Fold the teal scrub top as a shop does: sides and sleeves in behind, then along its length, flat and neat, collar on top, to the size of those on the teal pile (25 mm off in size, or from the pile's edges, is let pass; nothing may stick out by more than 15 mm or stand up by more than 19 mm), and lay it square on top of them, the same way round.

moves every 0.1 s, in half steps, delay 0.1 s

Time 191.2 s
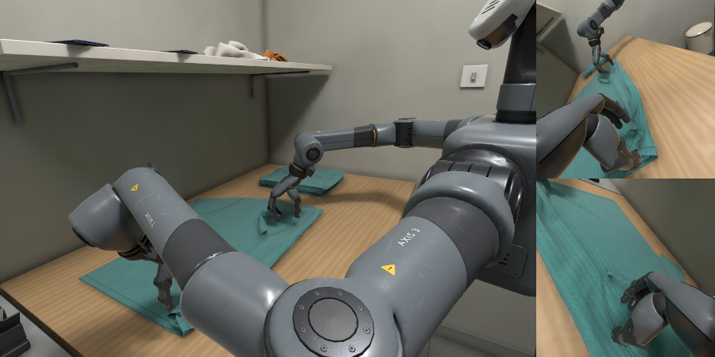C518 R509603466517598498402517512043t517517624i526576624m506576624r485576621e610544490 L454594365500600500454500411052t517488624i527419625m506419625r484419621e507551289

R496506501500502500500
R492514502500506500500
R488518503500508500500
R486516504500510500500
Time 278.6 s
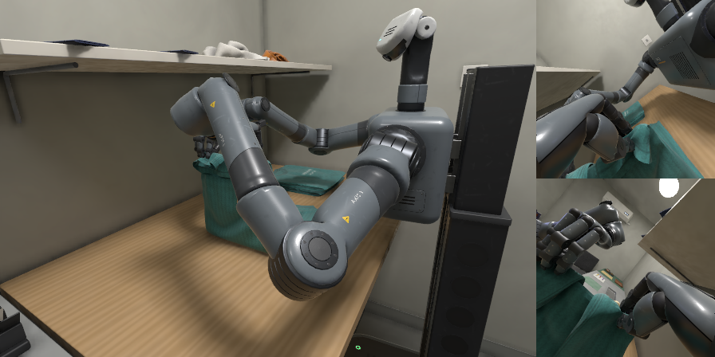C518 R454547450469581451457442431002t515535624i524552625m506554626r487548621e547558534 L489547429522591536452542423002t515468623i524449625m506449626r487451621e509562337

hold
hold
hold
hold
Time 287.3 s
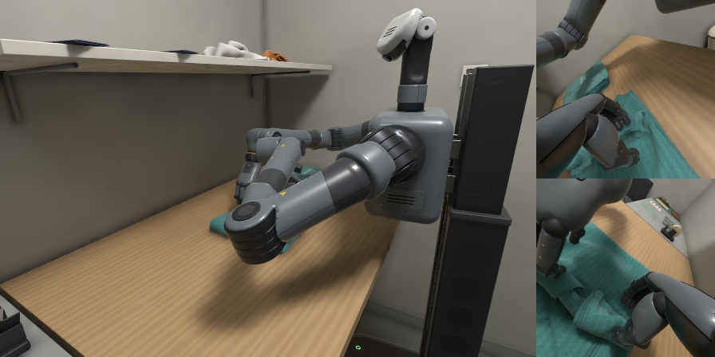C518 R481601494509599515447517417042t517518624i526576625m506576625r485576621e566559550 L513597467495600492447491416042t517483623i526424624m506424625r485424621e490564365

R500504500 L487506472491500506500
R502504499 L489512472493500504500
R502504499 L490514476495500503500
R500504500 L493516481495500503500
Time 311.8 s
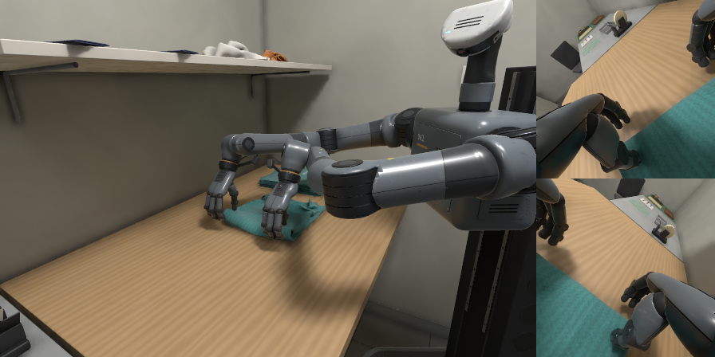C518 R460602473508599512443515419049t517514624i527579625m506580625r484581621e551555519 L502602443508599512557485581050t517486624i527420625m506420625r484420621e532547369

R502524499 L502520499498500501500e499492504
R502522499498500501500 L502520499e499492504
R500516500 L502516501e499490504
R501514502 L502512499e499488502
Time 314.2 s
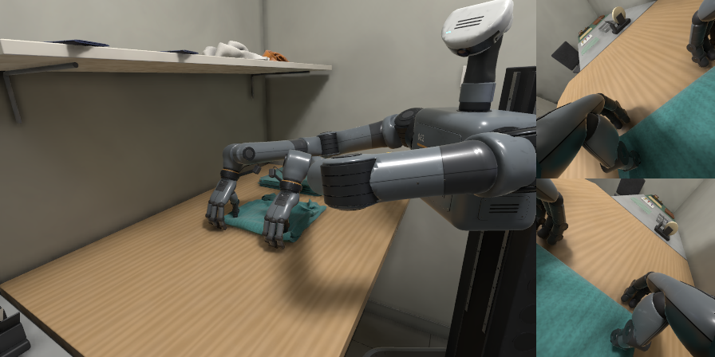C518 R460609473508599511443514419050t517513624i527579625m506580625r484581621e552559519 L502609443508599511557487581050t517487624i527420624m506420625r484420621e532545371

Rt500502500i500499500m500498500r500498500 Lt500497500i500501501m500502500r500502500
R501502502t500507500i499493500m500493500r501493500 L501502502502500499500t500492500i499507501m500507500r501507500
R501502504t500512500i499488500m500488500r501488500 L503502503t500488500i499512500m500512500r501512500
R503502505502500499500t500512500i499488500m500488500r501488500 L503504503501500498500t500488500i499512500m500512500r501512500
R503502503504500499500t500511500i500495500m500495500r500495500 L503504505501500498500t500490500i499506500m500505500r501506500
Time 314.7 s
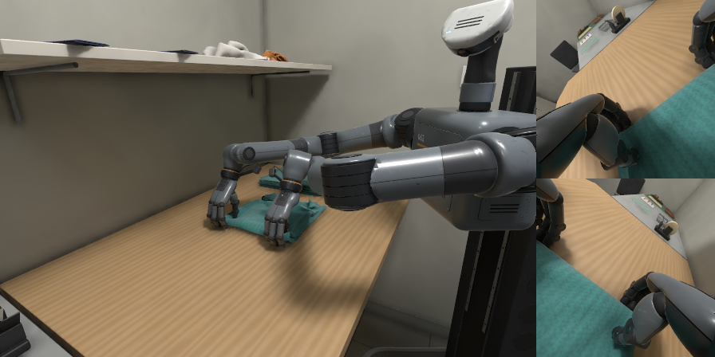C518 R461609474508599511443514419035t517520624i526571625m506571625r485572621e552559519 L503609444508599512557486581035t517480624i526429625m506429625r485429621e532545371

R503504503503500497500t500504500i500496500m500496500r500495500 L503502503503500497500t500496500i500504500m500504500r500504500
R503504503503500497500t500505500 L503502503t500495500i500503500
R501504504503500497500t501511497i499493498m500496499r501493500 L501504504503500497500t500495499i500504499r500505500
R501502504503500497500t503526491i499485495m500492497r501494500 L503504505505500497500t502479494i499512497m500506498r501506500
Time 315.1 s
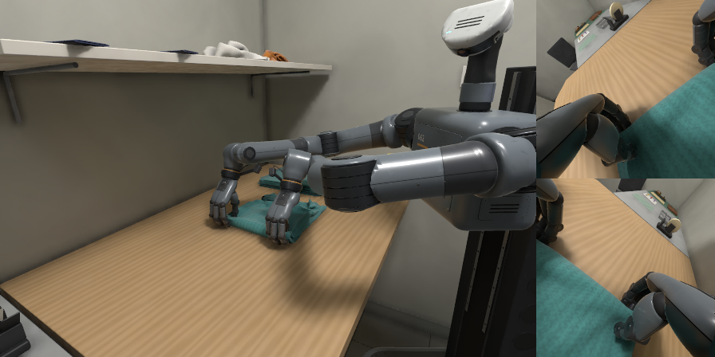C518 R461609475510599514443517419024t516526624i525566625m506566625r486566621e552558519 L503609445510599514556483581025t517475624i525434625m506434625r486434621e532545371

R503502503503500497500t504532487i499482494m500489496r501494500 L503502505t503468487i498519493m500510496r501506500
R503502503503500497500t502520493i499489497m500493498 L503502503503500497500t503475491i499515495m500508497
R503502505503500497500t501511496i499493498m500496499r500497500 Lt502486495i499510497m500505499r500503499
Rt501506499i500495499m500497500r500497499 L502502501t502495499i500505499m500502500r500503499
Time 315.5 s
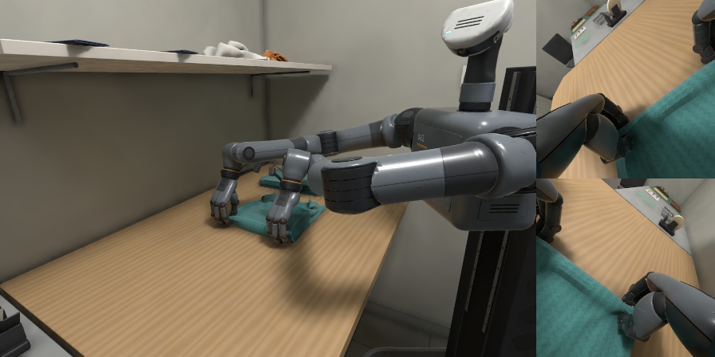C518 R462609476512598517444520420005t518538621i525559623m506561623r486559621e551557519 L504609446512598517556479580006t516462620i525440623m506439623r486440622e532546370

Rt500502500i500496500m500498500 Lt501499500i500504499
Rt500500501i500498500r500497500 Lt501500501i500504500m500502500r500503500
Rt500499501m500498500r500497500 L501502502t501502501i500503500m500501500
Rt500499501i500498500 Lt501502501i500502500
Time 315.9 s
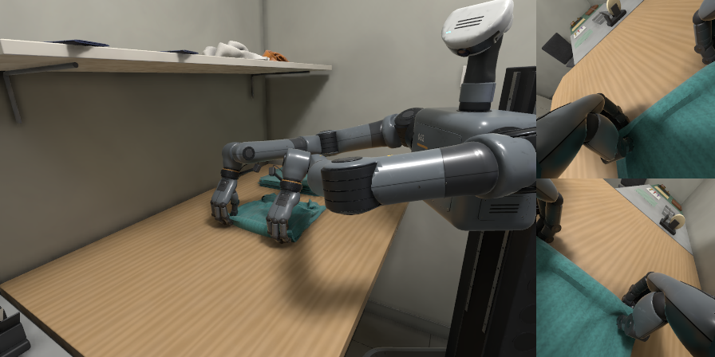C518 R462609476512598517444521420007t518536622i525559624m506560624r487557621e551557519 L504609446512598517556479580009t517465622i525440624m506439624r487443621e532546370

Rt500499500i500499500 Lr500502500
Rr500498500 Lm500501500
Ri500498500
Rm500499500 Lt500501501
hold
Rt500511497i499493497m500496498 Lt501489497i499507498m500503499
Rt502524491i499486494m500492497 Lt503475490i499515494m500508497r500501500
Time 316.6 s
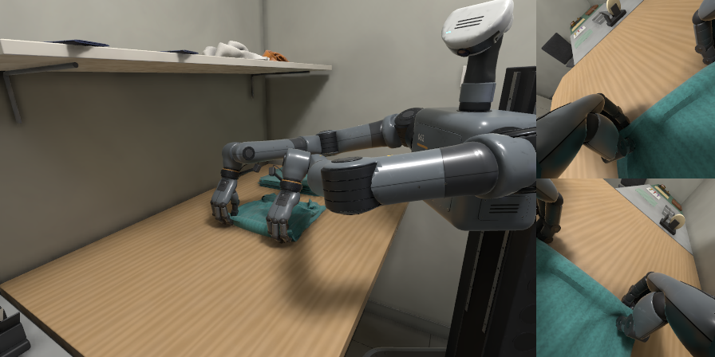C518 R462609476512598517444521420008t518534622i525559625m506559624r487554621e551557519 L504609446512598517556479580010t517466623i525441624m506440624r487445621e532546370

Rt504535482i498479490m500489495 Lt505464481i498522490m500511495
Rm500489495 Lm500511496r500502500
Rt505533482i498479490m500488495r500499499 Lm500510496
Rt505533482r500498499 L500502500t506466482i498521490r500503499
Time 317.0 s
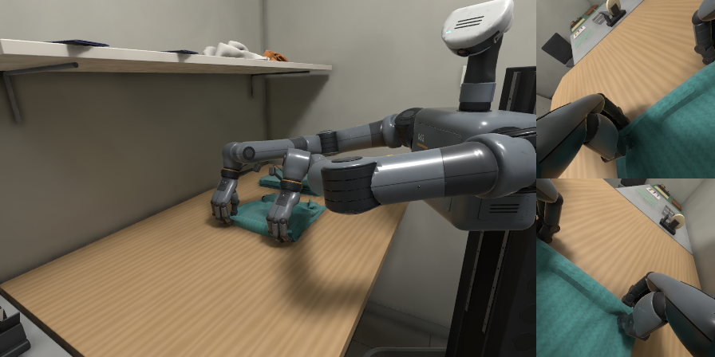C518 R462609476512598517444521420004t517538622i524558624m506558624r487555622e551557519 L504609446512598517556479580004t516462622i524443624m506442624r487445622e532546370

Rt505533482i498478490 Li498522490m500511495
Rt505534482m500487494r500497500 L500500500r500503499
R501500502i498477490 Lt506466482i498523490
R501498502 L500498500t506465482m500511495
Ri498476489m500486494
Rt505535481r500498499 Li498523489m500512495r500503499
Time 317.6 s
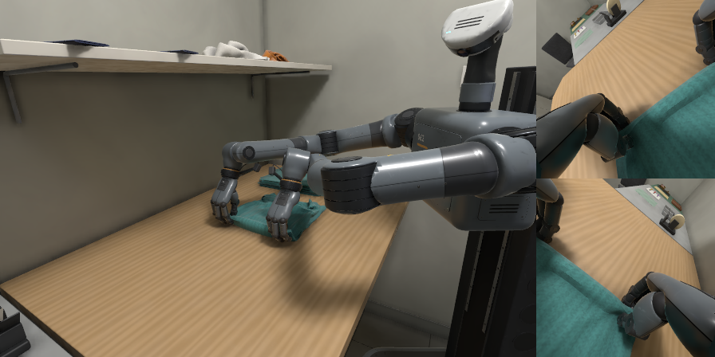C518 R462608476512598517444521420003t517538622i524558625m506558624r487553622e551557519 L504609446512598517556479580003t516463622i524443624m506443624r487446621e532546370

Lt506464481i498524489
Ri498476489
Rr500498500 Lr500503500
Lm500512494
R501496502499502502500m500486494 L499494498500504500500
R503486503497508503500r500498499 L497484497497508503500r500503499
R504478507495512503500 L494476493495510505500
R504472509495512503500i498476488m500486493r500498499e514486523 L494472491495512503500
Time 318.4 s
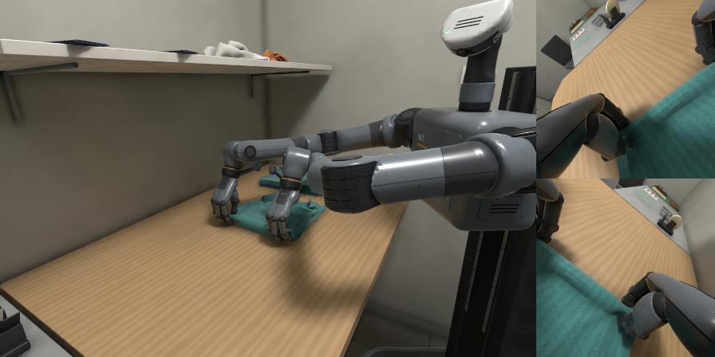C518 R462607476512598516441519421003t517538622i524558625m506558625r487552622e552557520 L504607446512598516558480579003t516463622i524443625m506443624r487447622e532545370

R504468507495512505500 L494468491493512504500e498466494
R504464507493512506500 L491466490493512506500t506463480e497448497
R508464508491512506500 L491464488494514508500e500450492
R508462508492514508500t505536481 L491462488492516508500e500466494
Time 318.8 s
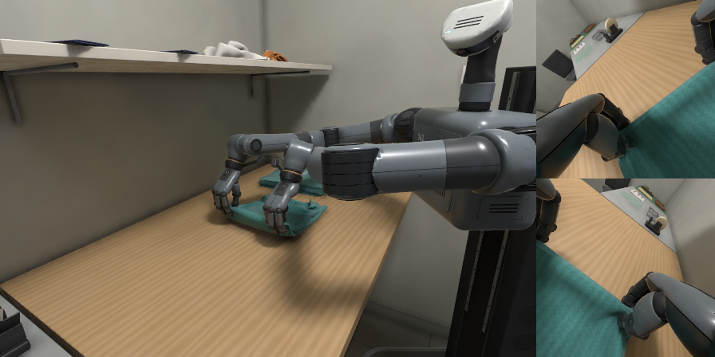C518 R463601478509599510434514426003t517538622i524557625m506558625r487551621e556555525 L502601443509599510566486574003t516463622i524443625m506443624r487447622e532537369

R508464508492516508500 L489462488490516509500i498524488e501472496
R508462508490516509500 L489462488492516508500e502464493
R510466508490516509500 L488464487490516509500e505452497
R508462508490516511500 L484462488490516511500m500513494e507448494
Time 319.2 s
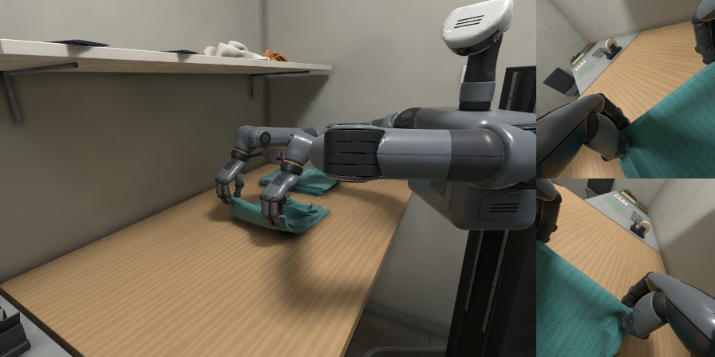C518 R465593479503600503425505434003t517538622i524558625m506558625r487551621e561553531 L499593441504600503575495566003t516462622i524443625m506443624r487447622e532530367

R510464508491518513500m500485493 L484464488491518513500
R510464508489518515500 L484464488491518515500
R510466506489518515500 L484464488489518515500r500503499
R510466506489518515500i498475488 L482466488490518517500
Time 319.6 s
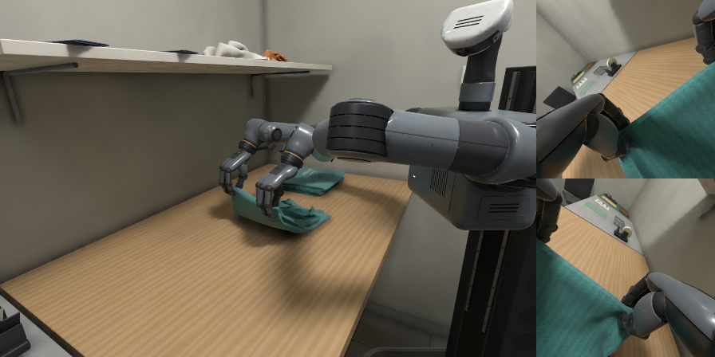C518 R467585481494600496417493444003t516538622i524558625m506558626r487551621e568552537 L496585438494600496583507556003t517462622i524443625m506444624r487447622e533521365

R510466506490518517500 L482468488490518517500
R510466506490518519500 L482466488490518517500
R511468503490518519500 L483466490490518519500
R511468501490516519500r500498499 L483466490491516521500
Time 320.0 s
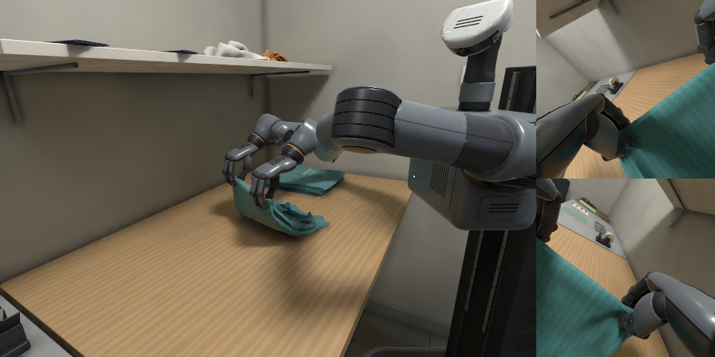C518 R468577482480598491413478457003t516539622i524557625m506558626r487552621e576551542 L491577435481598490588521543003t517462622i524443625m506443624r487447622e534517362

R509466502491516521500 L485468489491516521500i498525488e510476489
R509468502491514521500 L483468490491516523500e511474487
R508468500493514522500 L483466492491516523500
R508468500494514524500t507536481 L483466492493514522500
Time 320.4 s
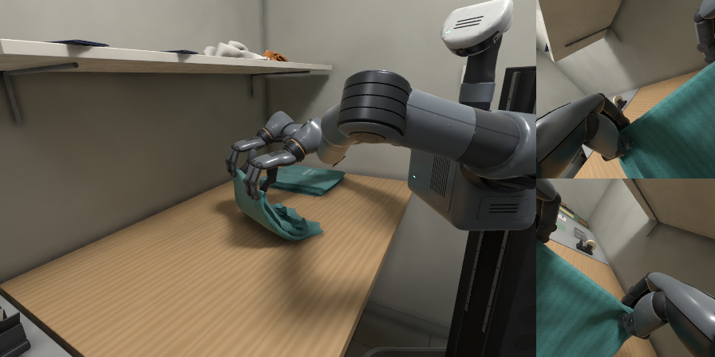C518 R470570482464593487413462469003t515539622i524557625m506559626r487552621e582553545 L487570433464592487587538530003t517462622i524443625m506443624r487447622e536512359

R508468500492514525500 L485470491494514524500
R508470498492514525500 L485470491494514524500
R506470498494512524500m500483492r500497500 L486470493494512524500
R504472499496512524500t507536480i498474488 L484472494494510526500
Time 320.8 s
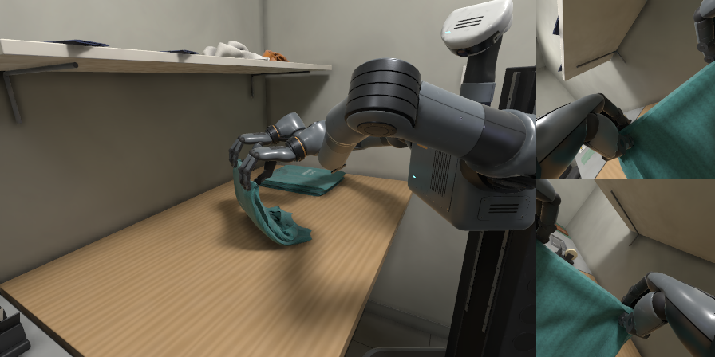C518 R471563482447584487419445481003t515539622i524558625m506559626r487552621e587560545 L483563432447584488582554519003t517462622i524443625m506443625r487447622e538509356

R504472499496510526500r500497499 L486474493494510526500e507488494
R504474499494508526500m500482491 L488476495496508526500e505488497
R504476499496508526500 L491476496496508526500
R502478499496506526500r500497499 L493478496496506524500
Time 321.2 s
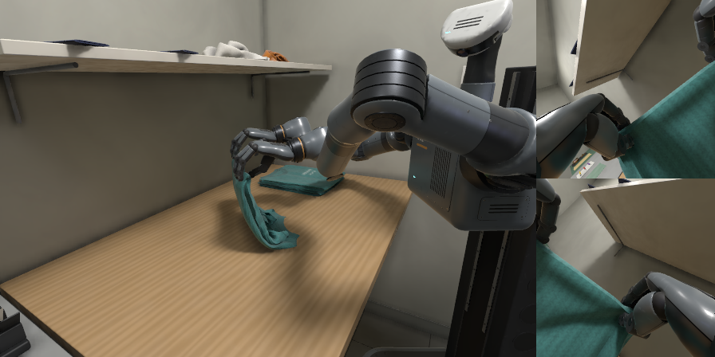C518 R472556482431572489429431489003t515539622i524557625m506559627r487551622e589570542 L480556431431572489571569511003t517462622i524442625m506443625r487447622e539506354

R499480498496506524500e506546476 L493480496498504523500
R499480498498504523500i498474487e506544474 L491480496498504523500
R499482498498504523500e504546468 L493482496497504521500e496510499
R499484498497504521500e503548464 L495482497497502521500
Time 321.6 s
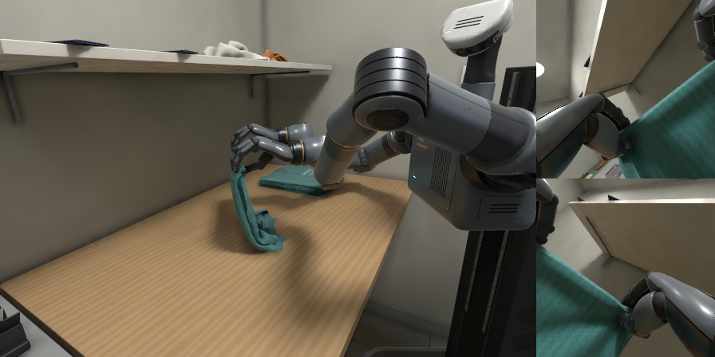C518 R471551481419558491442419493003t515540622i524557626m506560627r487551622e591580537 L477552430419559491558581507003t517462622i524442625m506443625r487447622e540506354

R499484498497502521500 L495484495497502521500
R498484499497502521500 L495486497497502521500
R498486501499502519500 L496488499497502519500
R500488500499502519500 L495490497498502517500
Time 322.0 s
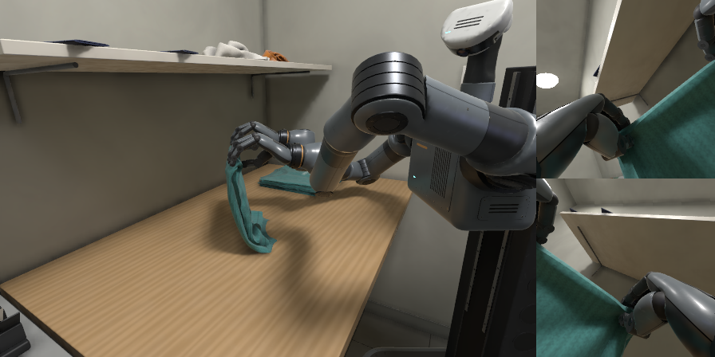C518 R471548481411545491455411496003t515540622i524557626m506560627r487551622e591590529 L476547430411545491545589504003t517461622i524442625m506443625r487447622e539508354

R500488500498502517500 L495488497498502517500
R498490499498502515500 L498490499498500515500
R498492499500500515500 L498492499500500515500
R498494501499500513500 L498494499499500513500e499498511
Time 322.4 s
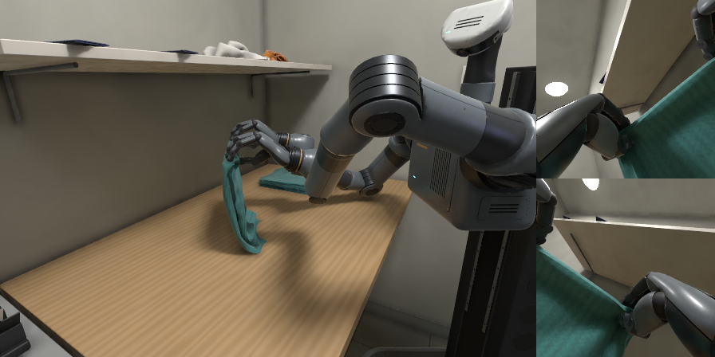C518 R470545481406534492466406497002t515540622i524558626m506560627r487551622e592598519 L475545429406534492534594503003t517461622i524442625m506443625r487447622e538509356

R500500500500500500500 L500500500499500498500
R500500500 L502500501
hold
hold
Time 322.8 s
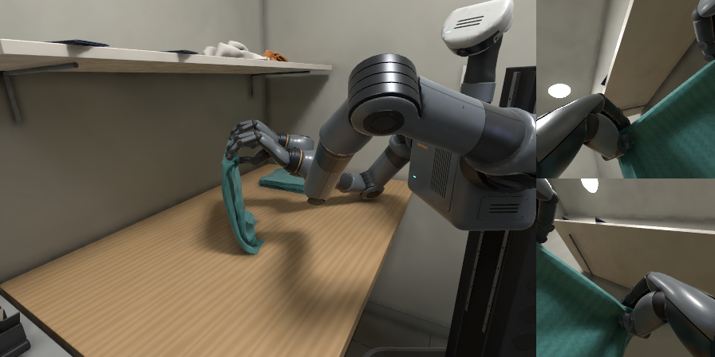C518 R470544481406532492468405497002t515540622i524557626m506560627r487551622e592599518 L475544429406532492532595503003t517461622i524442625m506443625r487447622e538508356

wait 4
R500494500 L500496500
R500482500e500482500 L500482500e499488496
R501466502e502466499 L500466500e498470499
R502452501e501454502 L502452499e500458500
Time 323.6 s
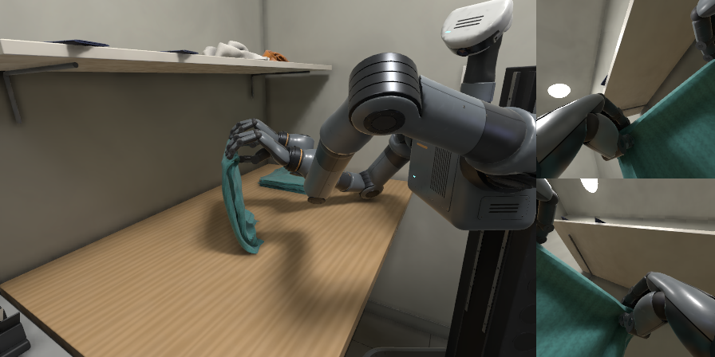C518 R470543481406532492468405497002t515540622i524557626m506560627r487551622e591597519 L475543429406532492532595503003t517461622i524442625m506443625r487447622e538507356

R502448499e497452505 L502448499e501454498
R502450499e497454503 L502450499e501454498
R500456500e500458500 L500458500e500458500
R500458500e499460498 L500458500e500460500
